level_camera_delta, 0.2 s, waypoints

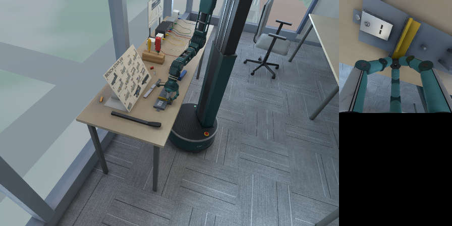R 75 979 1078, 1 100 0, 43 0 90, 17, tips 0 -17 152, 15 8 152, -14 8 152. Base. Camera 1024, 5 72 69, 100 -7 0

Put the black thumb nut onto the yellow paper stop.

R500500499500500500509t500496500i505502500m496502500 B500500500
